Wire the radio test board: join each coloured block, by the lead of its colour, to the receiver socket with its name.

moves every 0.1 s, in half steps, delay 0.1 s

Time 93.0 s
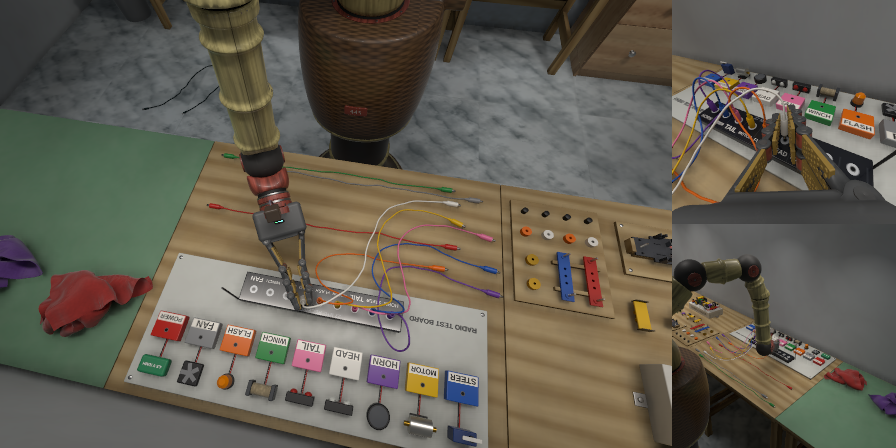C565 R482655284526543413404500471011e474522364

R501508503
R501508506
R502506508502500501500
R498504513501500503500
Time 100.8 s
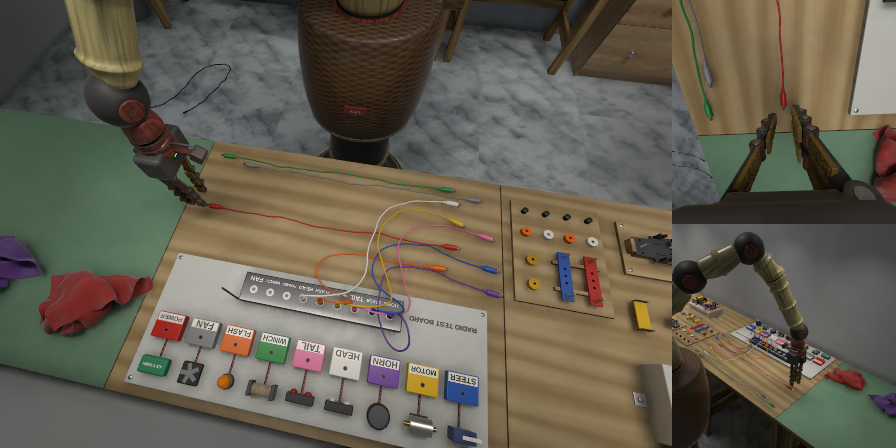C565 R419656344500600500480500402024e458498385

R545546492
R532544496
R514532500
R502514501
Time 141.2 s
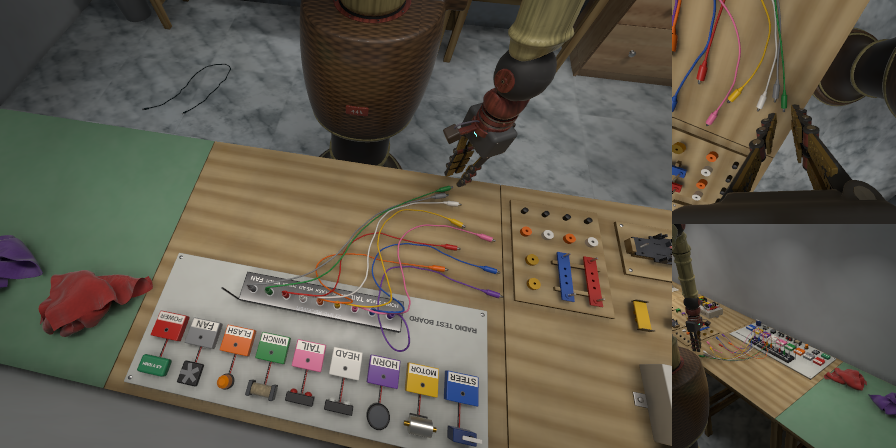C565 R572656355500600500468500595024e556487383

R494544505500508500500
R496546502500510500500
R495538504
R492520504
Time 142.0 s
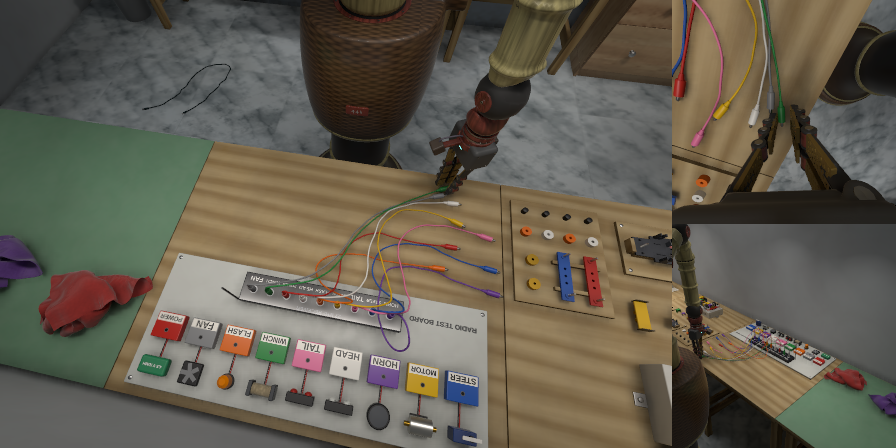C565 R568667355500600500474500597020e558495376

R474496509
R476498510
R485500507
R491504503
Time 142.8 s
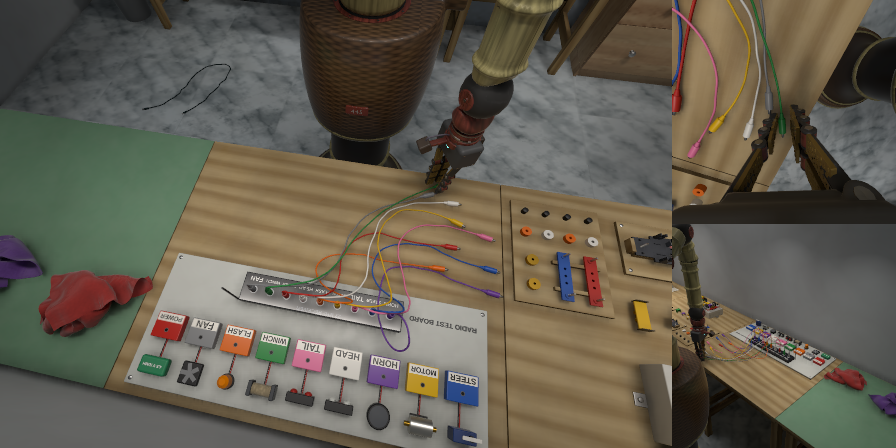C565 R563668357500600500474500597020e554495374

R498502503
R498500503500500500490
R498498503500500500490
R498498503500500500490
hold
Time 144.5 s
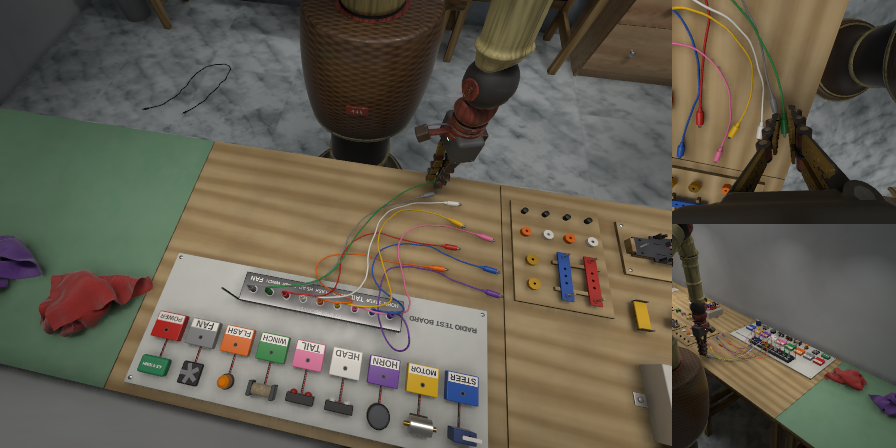C565 R559659354498600500493500600011e550489378

R422454429500524522500
R409464420500516524500
R404470417502510528500
R403470416501510530500
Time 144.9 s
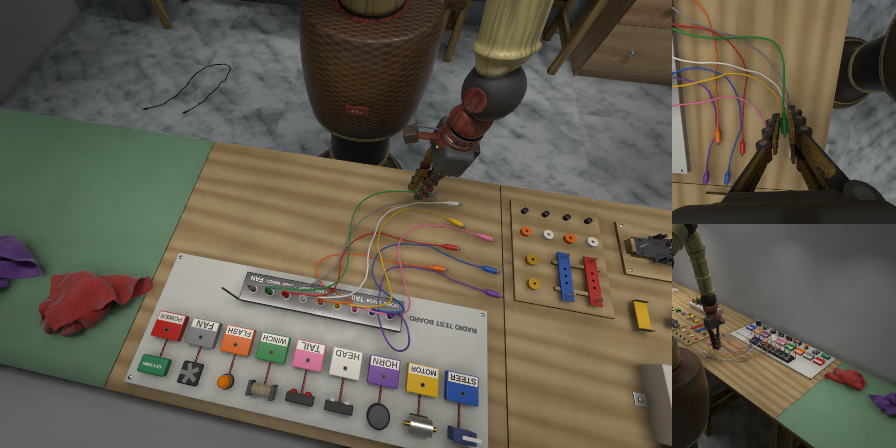C565 R544650340485599502508499600011e542485379

R404470417501510530500
R404470417501510530500
R404468417502508528500
R404470417504508529500
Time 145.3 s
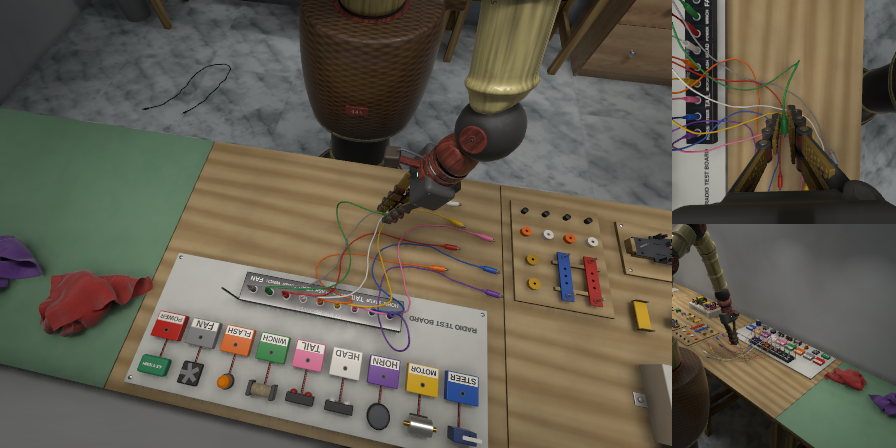C565 R525645322467594506515499599011e537489373

R404470417504510529500
R404472417504510529500
R404470417504508529500
R405472420505504528500
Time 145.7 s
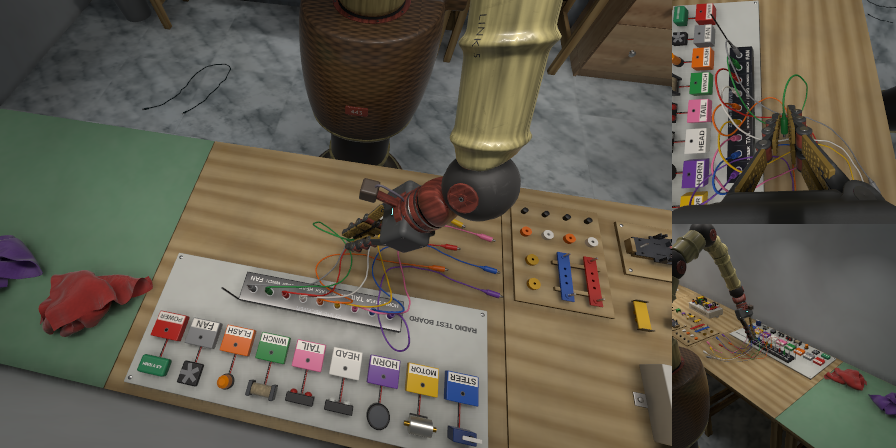C565 R506639305451586512523499597011e532496364

R409478420505496528500
R411488424505484528500
R419502427502466528500
R421512431501450530500
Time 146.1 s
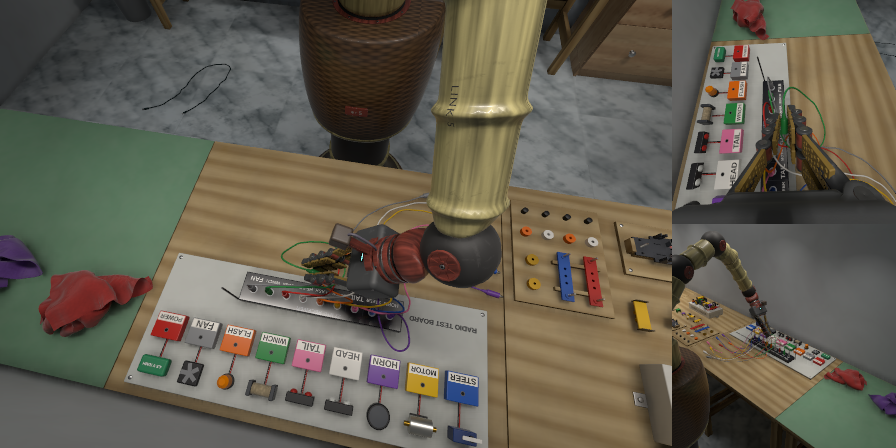C565 R488636289436575513518499598011e527507355

R426520434498440530500
R431524435495436528500
R439528436495436525500
R450532439495442521500
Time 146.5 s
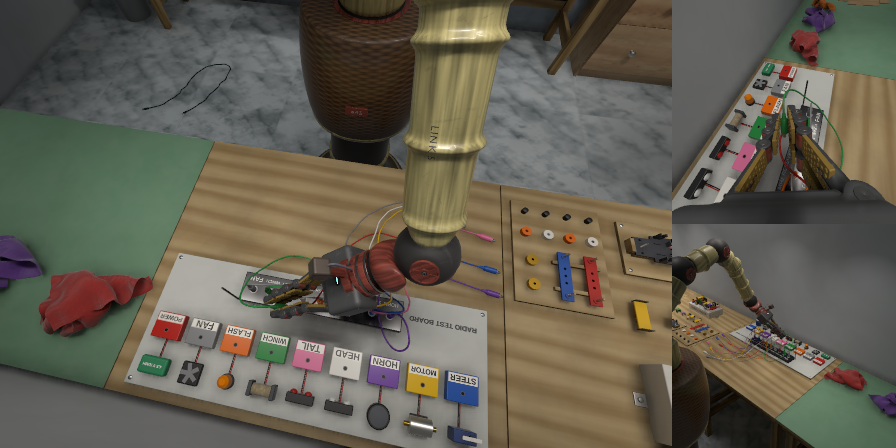C565 R474640275423561484480500598011e525514352

R465538442494450515500
R479542446495458511500
R487542455495466507500
R492534463497474505500
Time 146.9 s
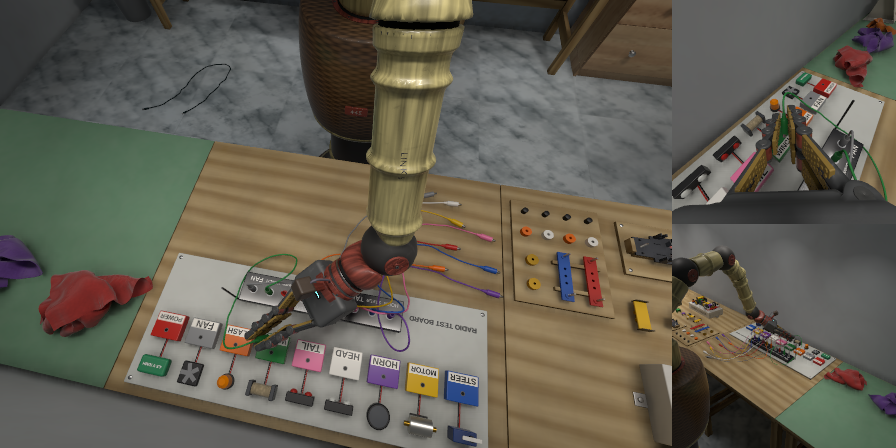C565 R467648264426552458450500587011e519521350

R495524475498482503500
R499516484499488502500
R500506493
hold
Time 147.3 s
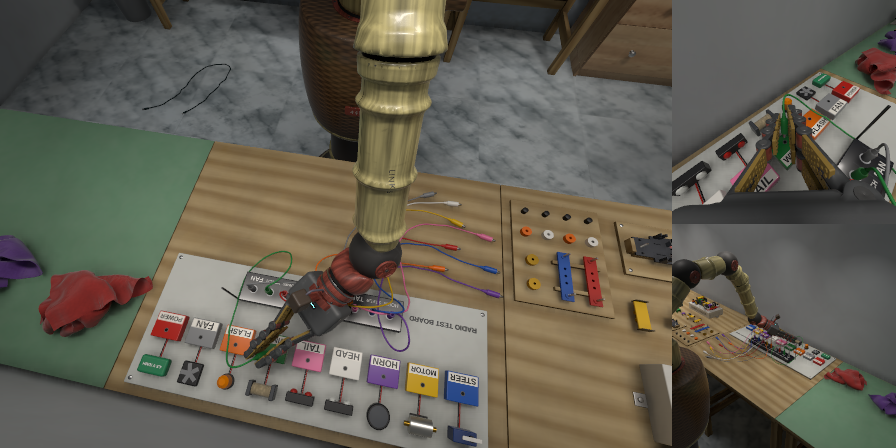C565 R466652258430550449441500581011e516527349

hold
hold
hold
R498498503
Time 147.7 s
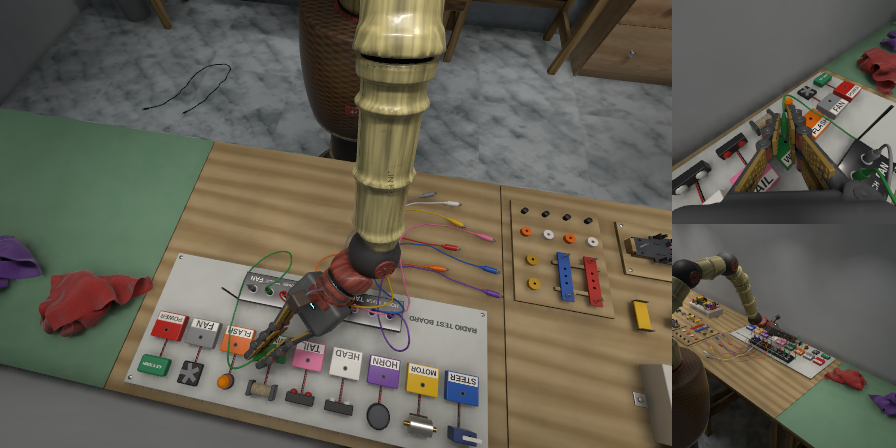C565 R466652258430550449441500581011e516528349

hold
hold
hold
hold
R501508503
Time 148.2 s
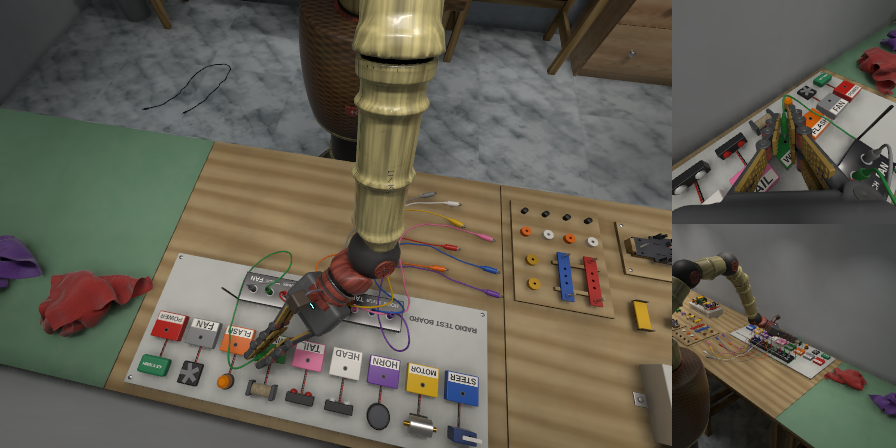C565 R466653258430550449441500581011e516528349

R501518506
R501520506499498502500
R501514503
R501508503
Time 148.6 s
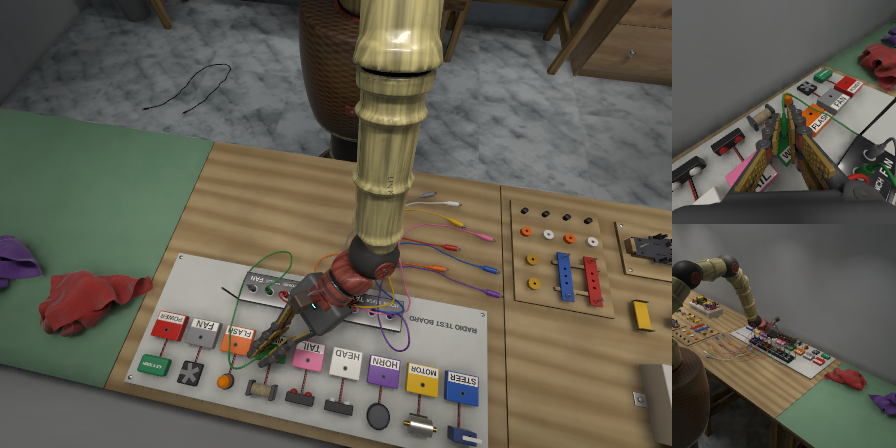C565 R466656259430550449441499580011e516530348

R502508504
R503506507
R509506508
R512506511503500499500
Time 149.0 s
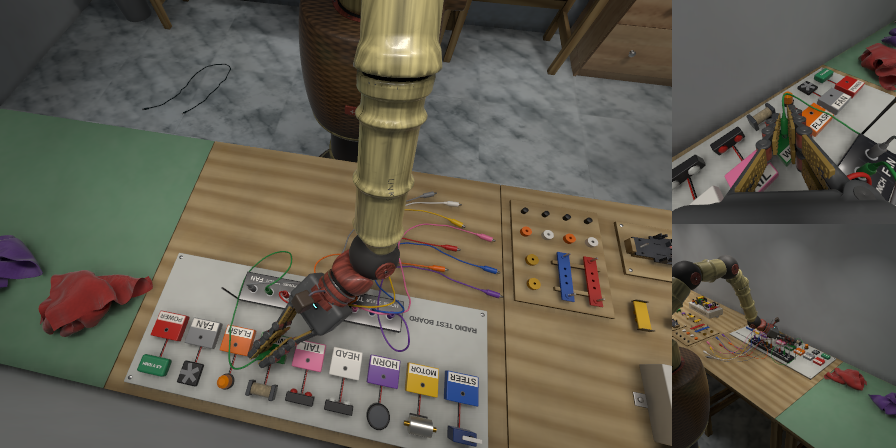C565 R466657259430549448441500580011e516532348

R515506513
R516506516
R517508517
R515508513504500498500
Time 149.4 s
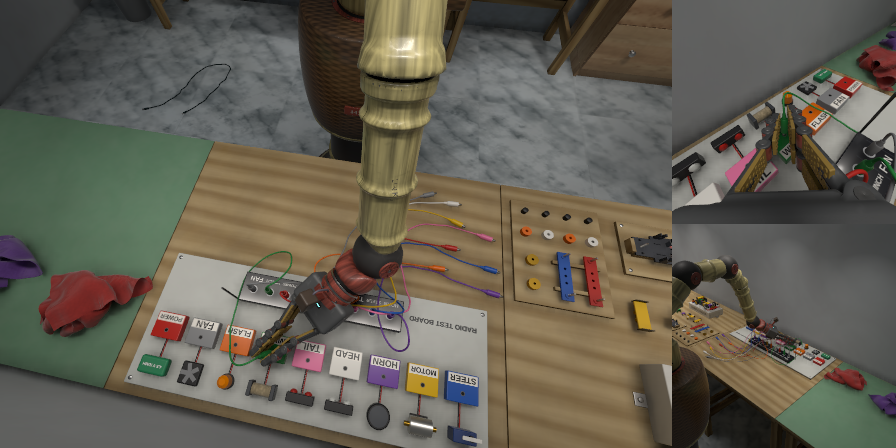C565 R467656259429548449441499581011e518532348

R512508511
R507506507502500497500
hold
hold
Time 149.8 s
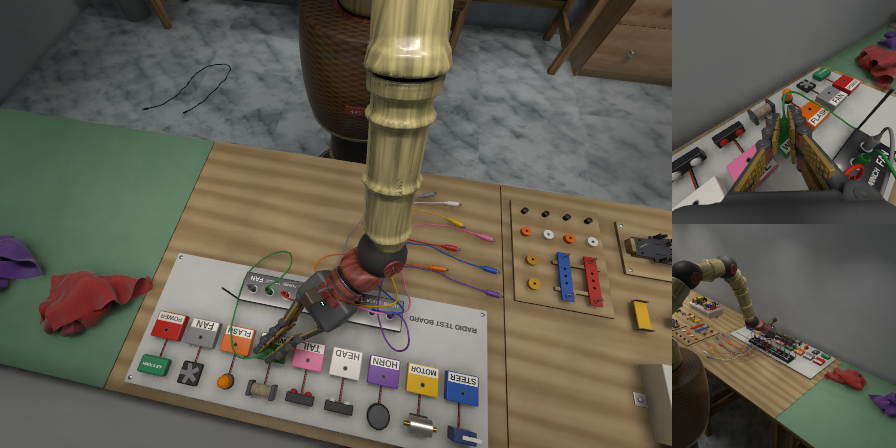C565 R469657260429549449441498581011e519532348

hold
hold
R504512505
R501518506
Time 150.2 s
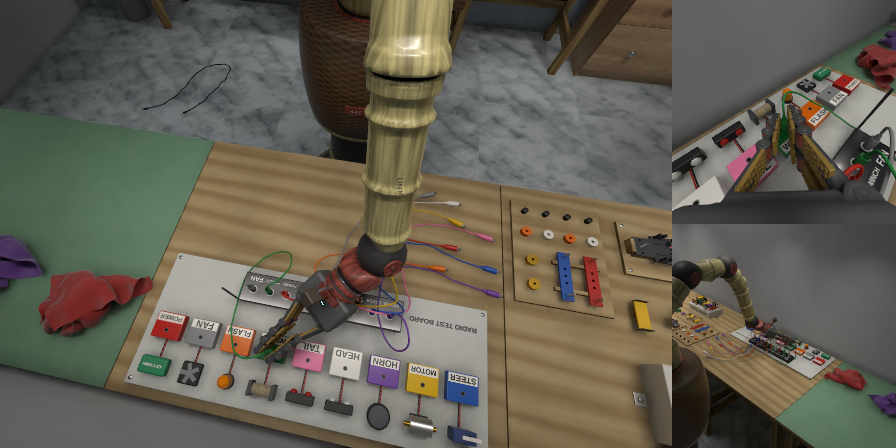C565 R469657260429549449441498581011e519532348

R503524507
R503520507
R501522506
R499522504
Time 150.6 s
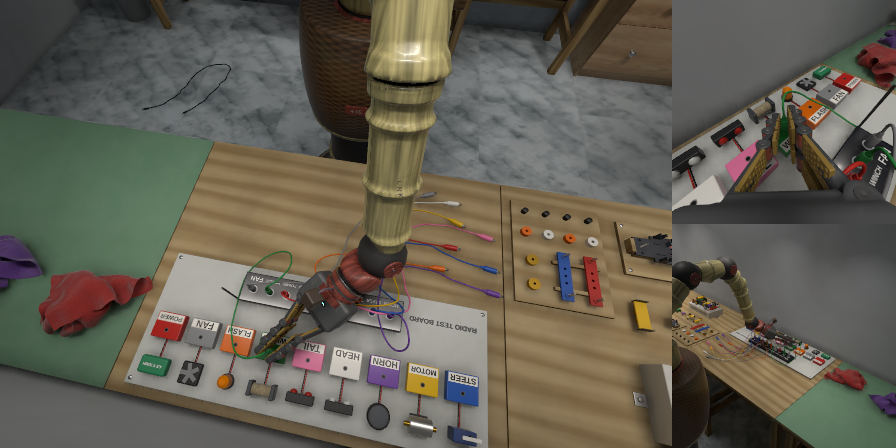C565 R469658260428548450441498581011e519533347

hold
R501522506
hold
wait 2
R499508504
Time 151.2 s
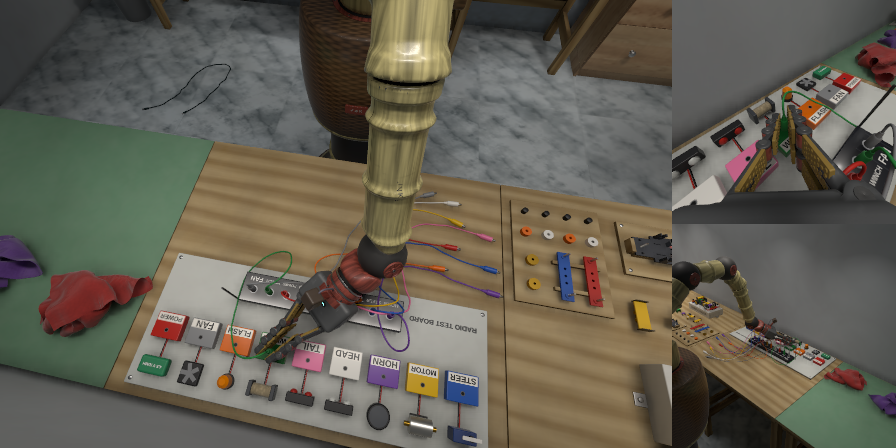C565 R469658260428548450442498581011e519534347

R498496503
R499494502
hold
hold
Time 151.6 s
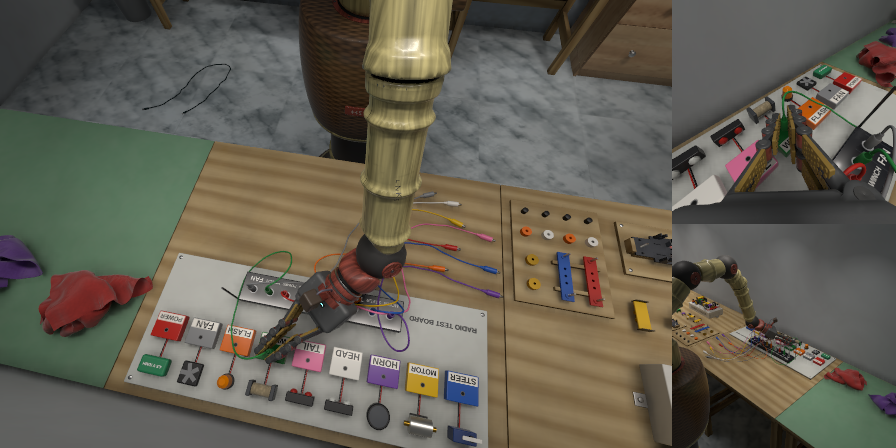C565 R469658260429550450441497581011e518532347

hold
hold
R501496503498500499510
R501496503498500499507
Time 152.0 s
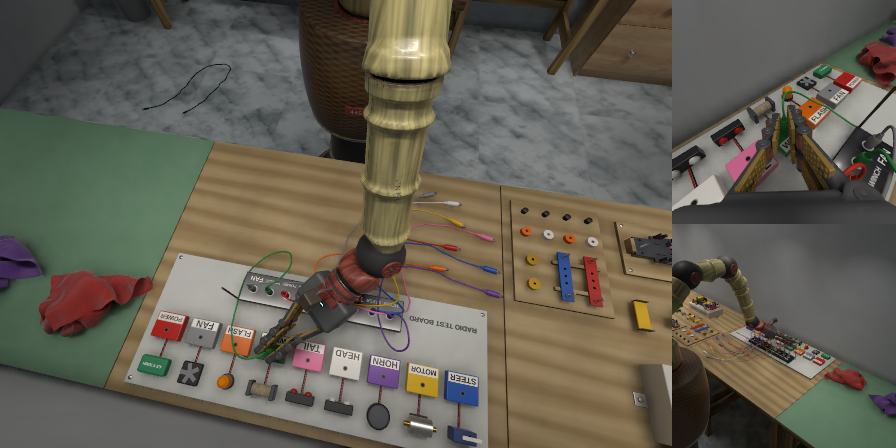C565 R469658260429550450441498581011e518532348

hold
hold
R498498503
R496498502
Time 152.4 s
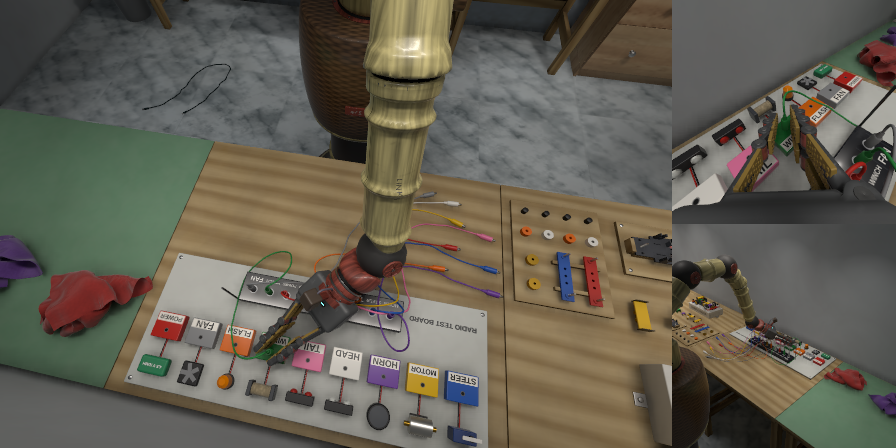C565 R469658260430550450441498581018e518532348

hold
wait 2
R504490508
R513482514497500498500
R527468521
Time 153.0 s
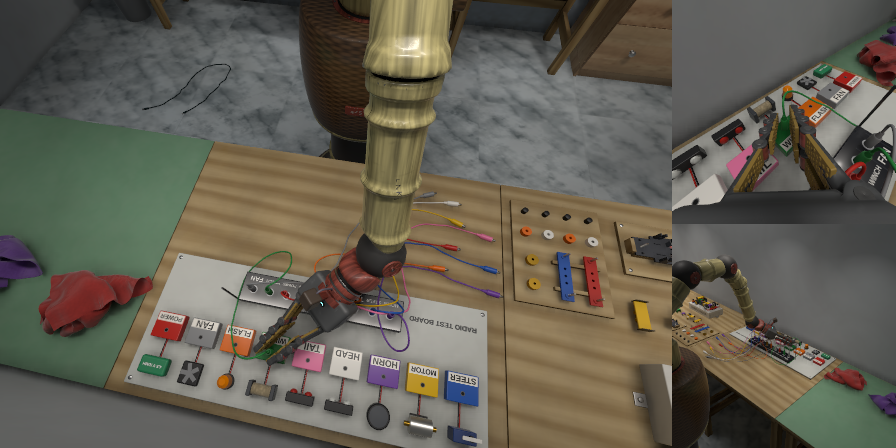C565 R469658261430550450441498581018e518531348

R539456532499500497506
R555438540505500493500
R562426548508500488500
R567422554511504484500
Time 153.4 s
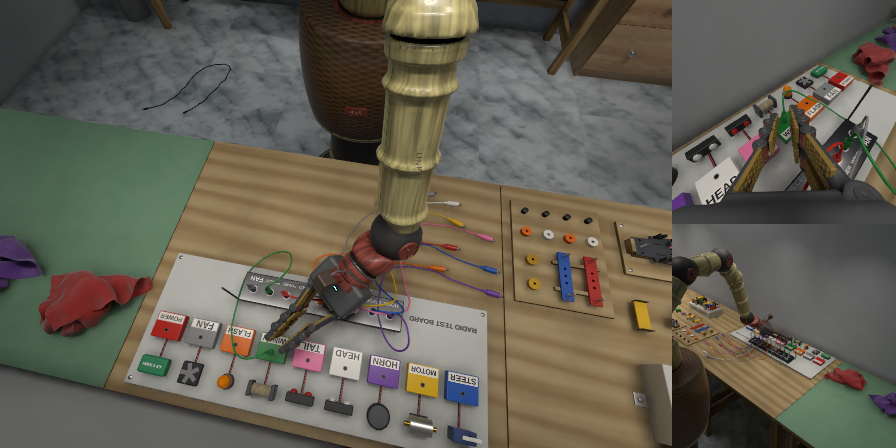C565 R477650266431552450441500581018e523521352

R572432562515508479500
R576446569518514474500
R579464579520520470500
R585478585521524466500
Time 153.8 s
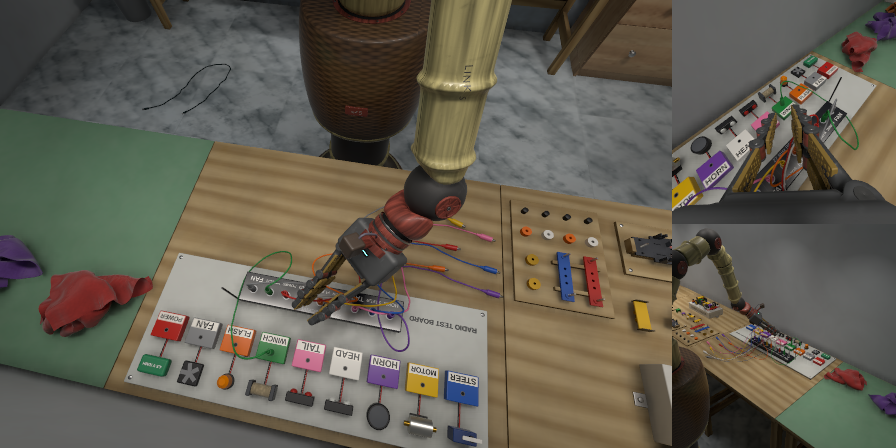C565 R491637278437565457444501583024e529502362

R588488590521526463500
R589494593519526462500
R589502593518524464500
R587510592516522467500
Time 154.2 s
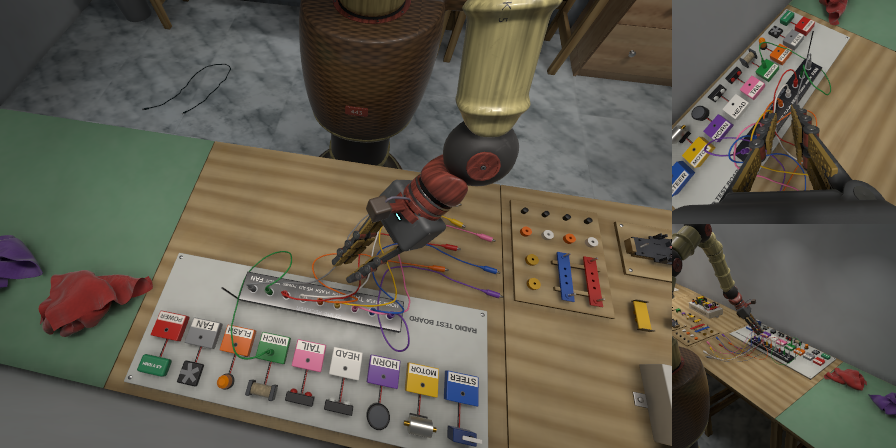C565 R509634295449583476459501591024e533490371

R588518590513518467500
R588526590512514469500
R587530592509512470500
R586530591509510470500
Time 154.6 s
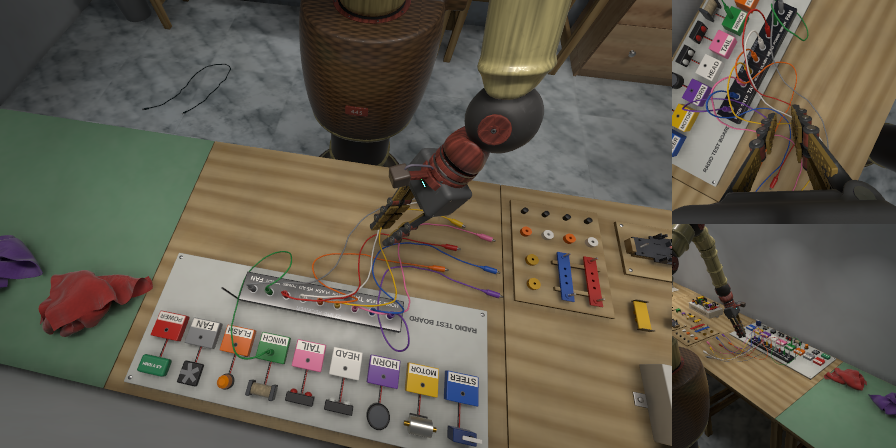C565 R526638313466593489471500596024e537484376

R586530591509510470500
R587530589509510470500
R585532588508510471500
R580534582505510475500
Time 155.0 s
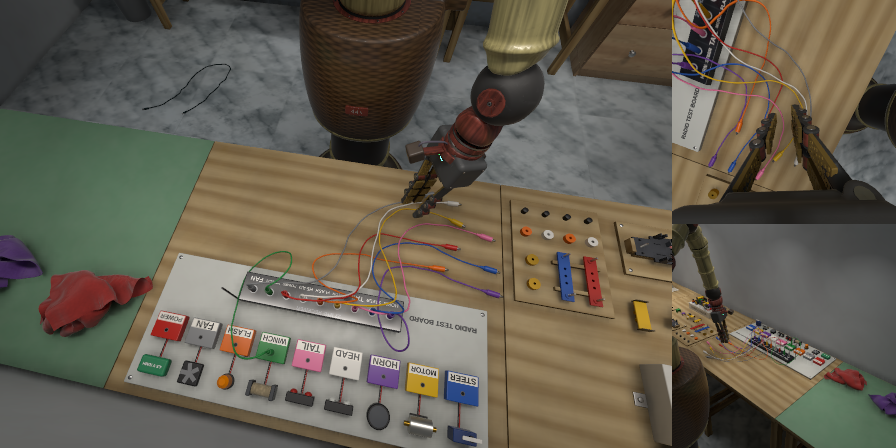C565 R544644331483599496477500597024e541482380

R571536576505508479500
R561536564503506485500
R550534551502504489500
R534526535503504492500
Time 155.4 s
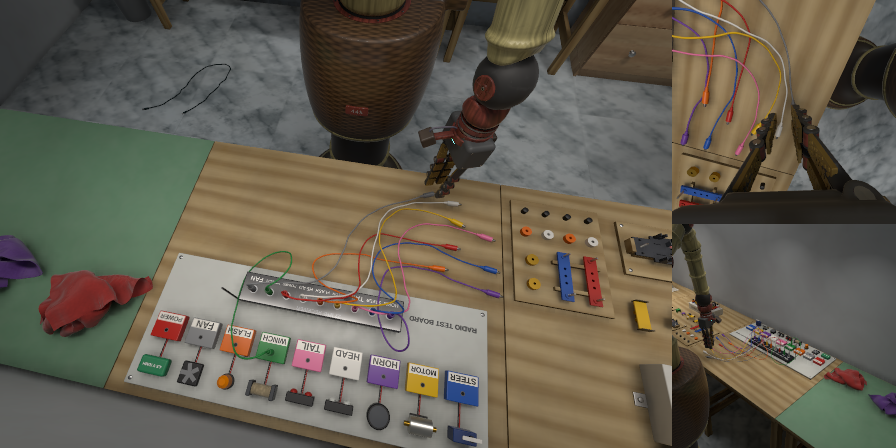C565 R558651346496600499483500599024e547484380

R520516524
R509504511
R503500507499500497500
hold
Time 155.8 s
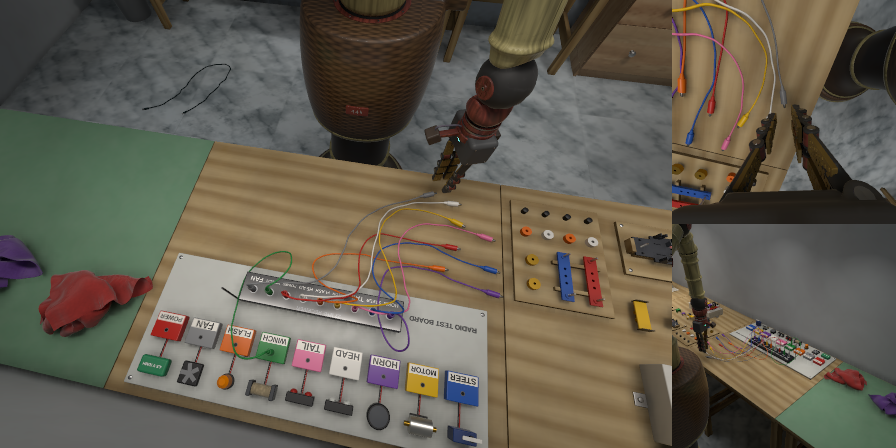C565 R563656351499600501485499599024e551487380

hold
hold
hold
R499496502
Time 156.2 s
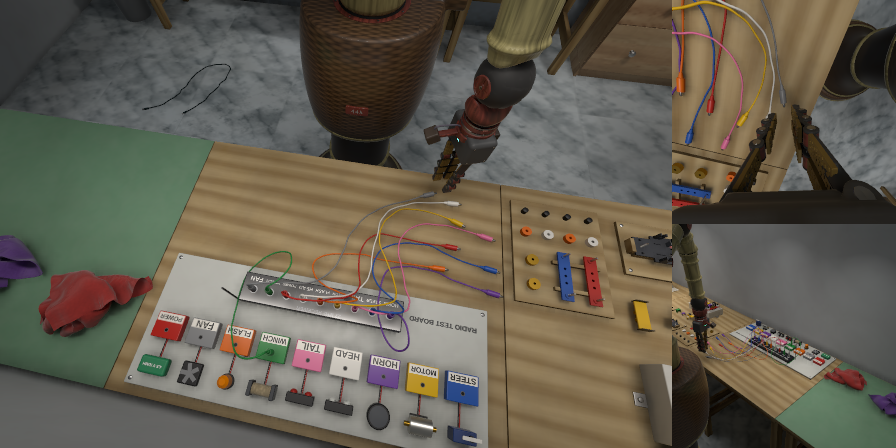C565 R563656351500600500485500599024e550487380

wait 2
R488504499500498500496
R478512497500496500500
R462526495500494500500
R453534494500492500500
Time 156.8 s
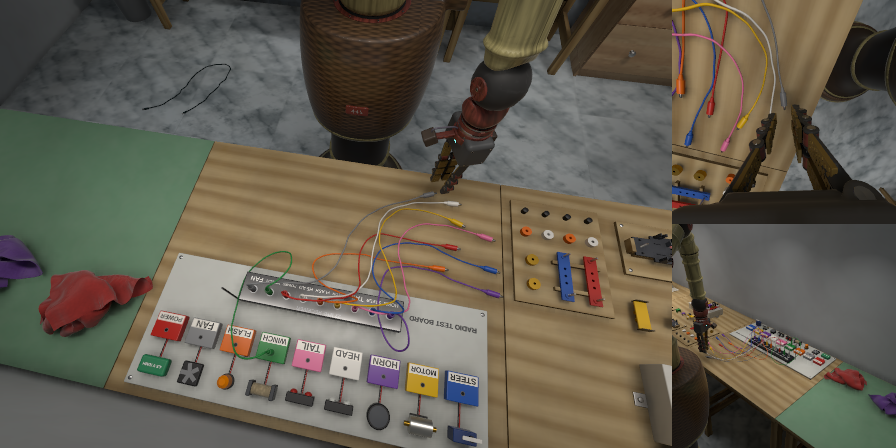C565 R562657350500600500484500599024e549488378

R456540497
R469536496497496501500
R486528500
R494518501
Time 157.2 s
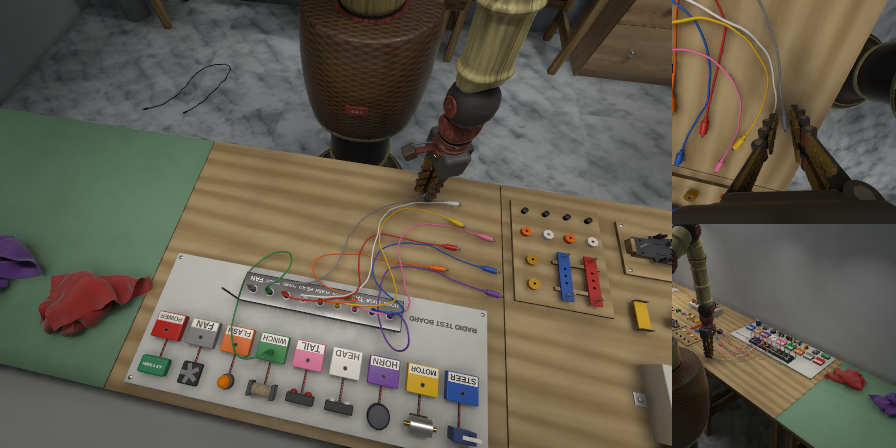C565 R554665349500600501480499598020e546494372

hold
R499504504500498500480
hold
hold
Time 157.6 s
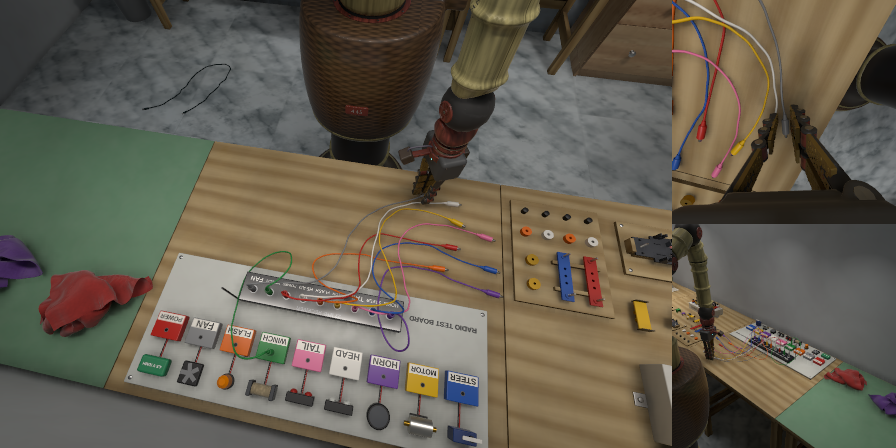C565 R553667348500600499479501598020e546495370

hold
R498504506
hold
hold
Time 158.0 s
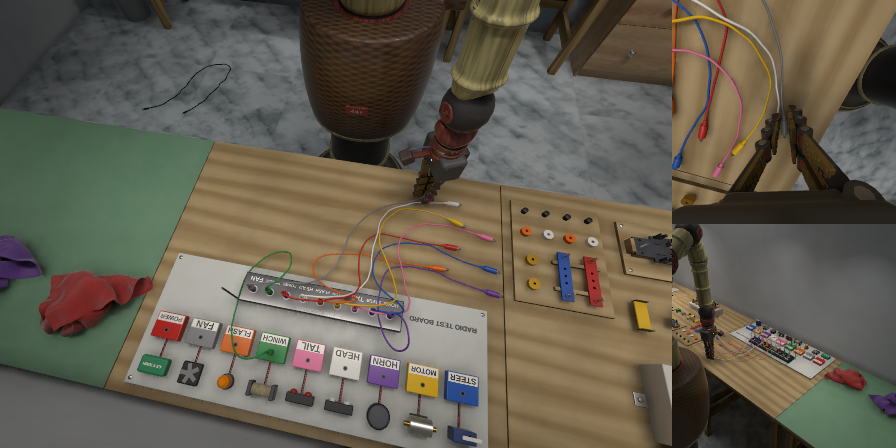C565 R553667348500600499478501598012e546496370

hold
hold
hold
R495490507503508499500
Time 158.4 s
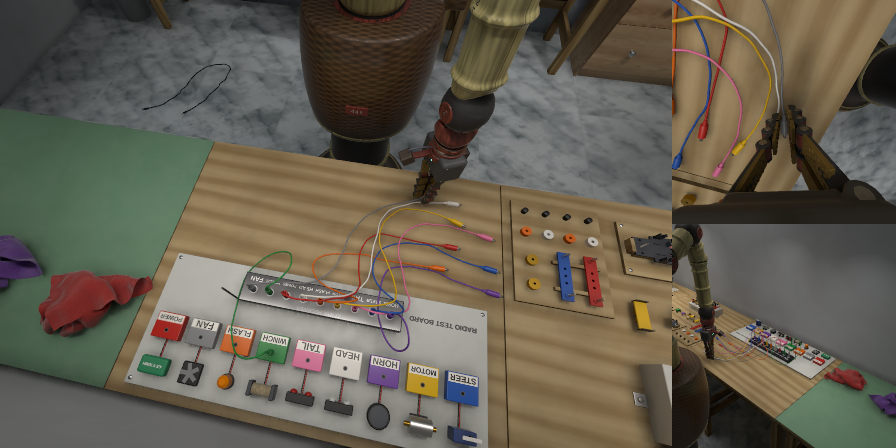C565 R553667348500600499478501598011e546496370

R491474506504516501500
R482454495501526503500
R467438484500532507500
R444434469499532512500
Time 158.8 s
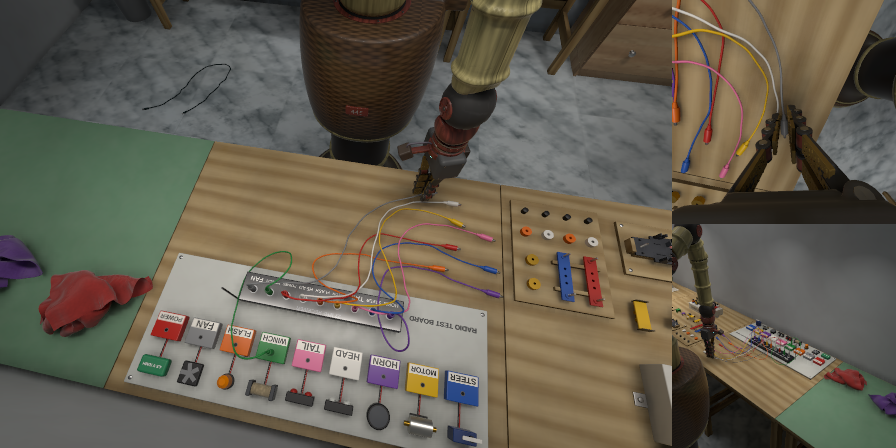C565 R552663348499600500488500599011e544492372

R421440455500526517500
R403454443500520522500
R392462438502514526500
R388468437503510527500
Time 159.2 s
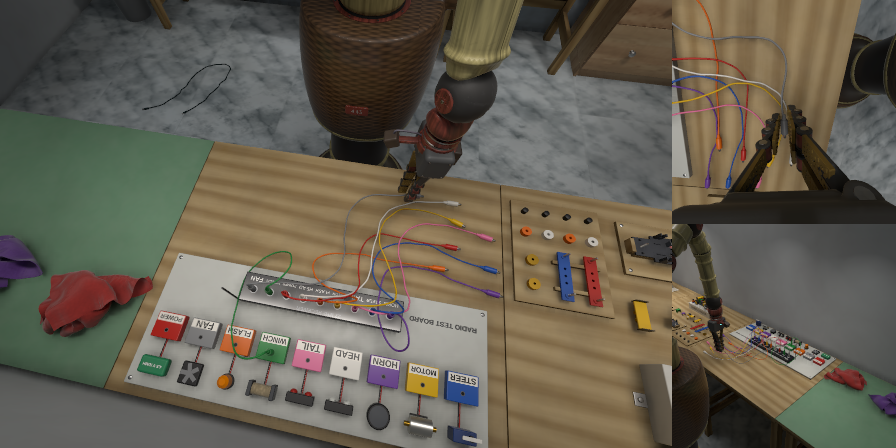C565 R538652340490600501507500600011e536485377

R388468437502508528500
R388468437502508528500
R388466437502508528500
R386466436502508528500
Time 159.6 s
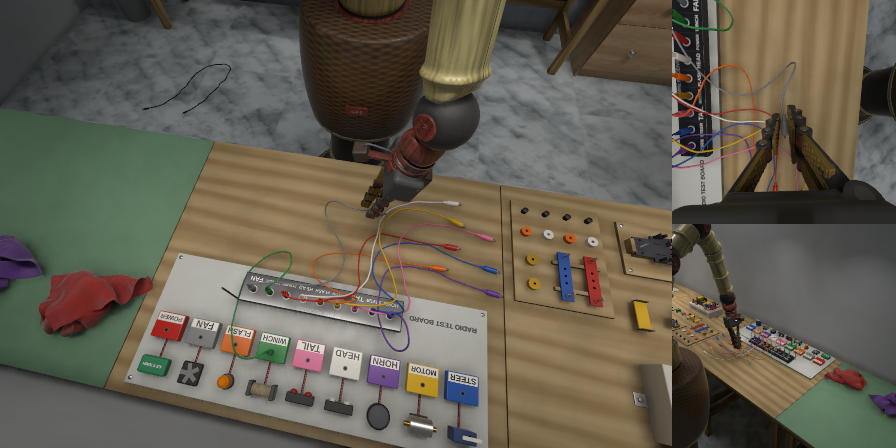C565 R516646327474596505514499599011e528487373

R386468436502508528500
R388468437503508527500
R388468437503508527500
R388466437505508528500
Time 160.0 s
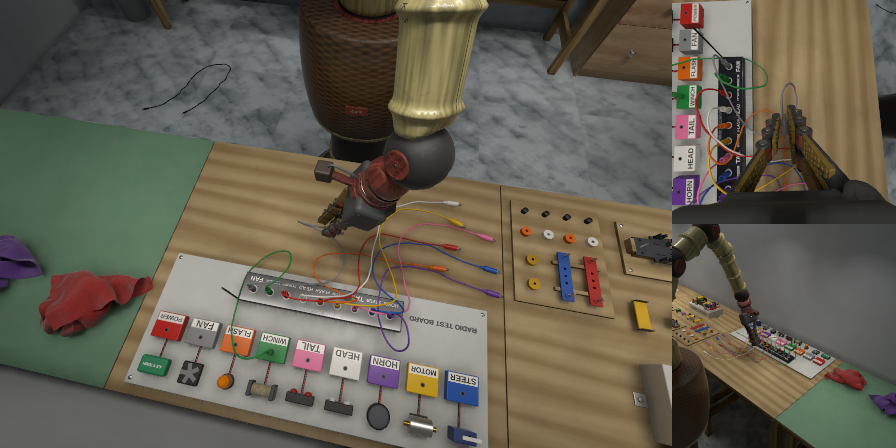C565 R494640314458590509520499598011e522491368

R387468439505506528500
R388470437505502528500
R387474439505498528500
R386480436504488529500
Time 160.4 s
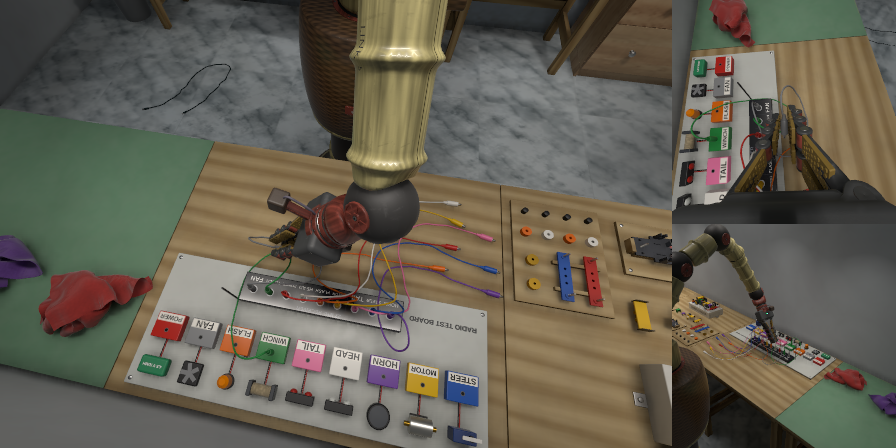C565 R472635301444581515525499597011e515499361

R386486436506478531500
R386492436504468532500
R391496437502464533500
R404504439500464529500
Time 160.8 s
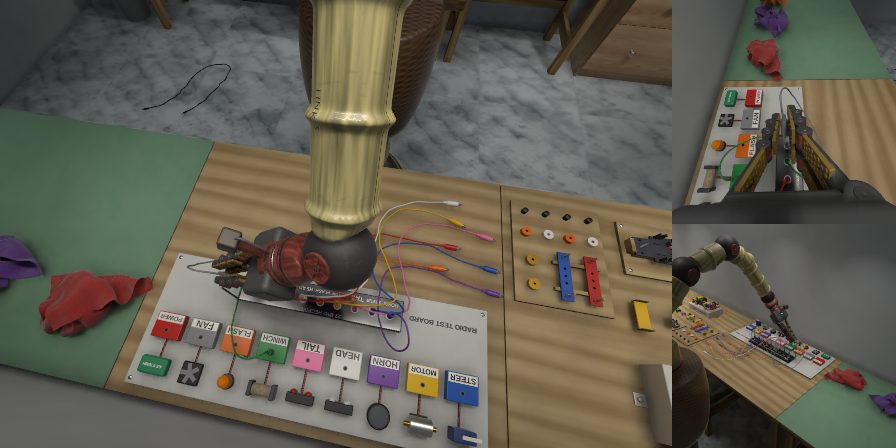C565 R449632288427568510513499599011e508509354

R424516445499466523500
R446530451497470518500
R468544458498474513500
R483552464499476509500
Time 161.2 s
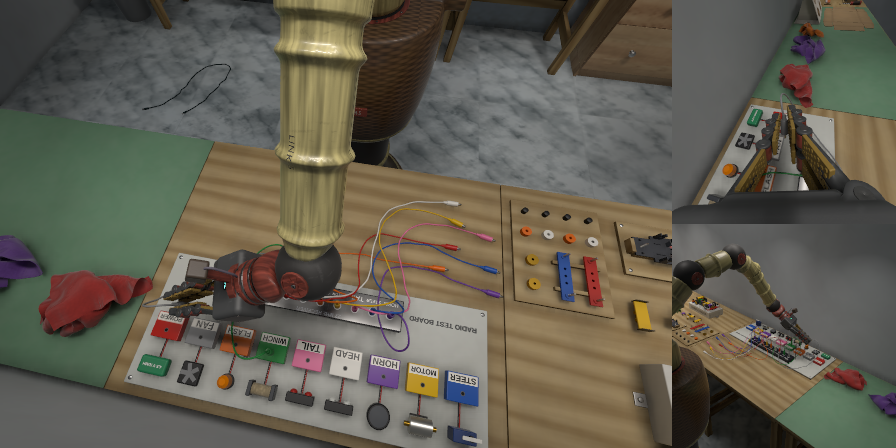C565 R433635276417555493491500600011e503518351

R493558468498478506500
R495554472499480504500
R495546475499484502500
R498534482499488502500
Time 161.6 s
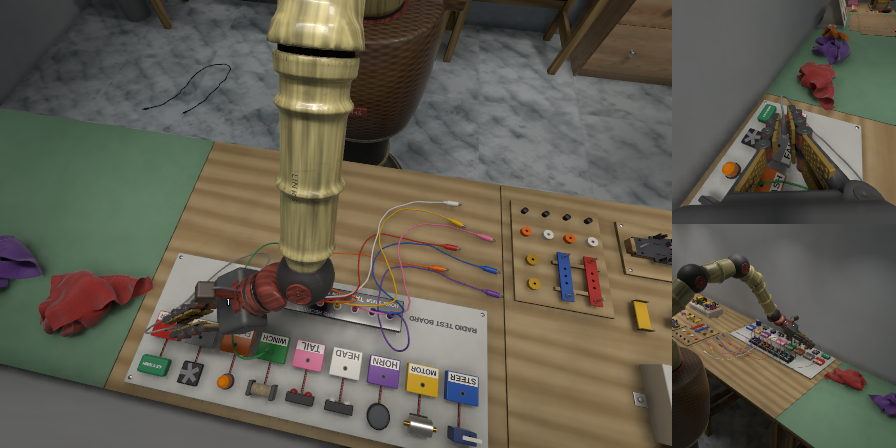C565 R431646269416551481478500598011e501529348

R500520490499492502500
R501508496
R500500500
Re497506491
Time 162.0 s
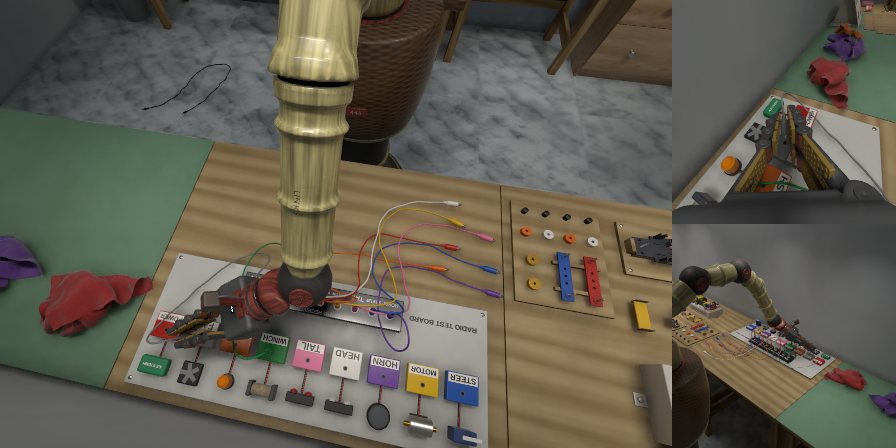C565 R430651266417550476472500596011e500534347

hold
hold
hold
hold
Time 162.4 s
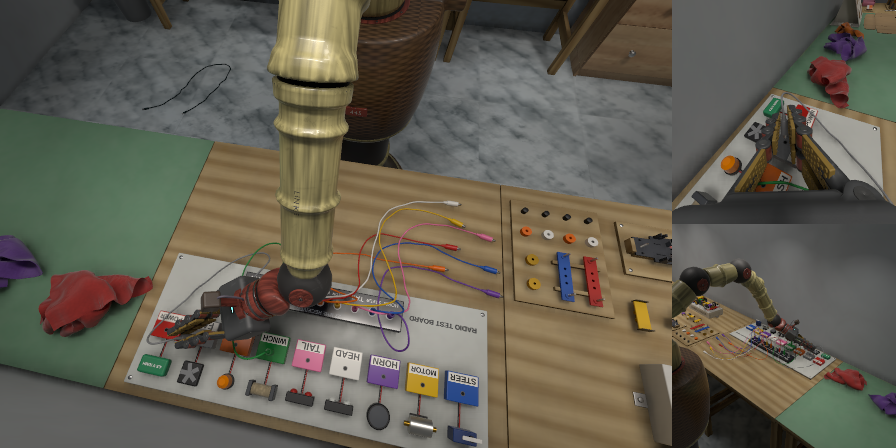C565 R430652266417550476472500596011e500533346

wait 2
R501506503
R503516502
R503520502
R503514502
R502508504
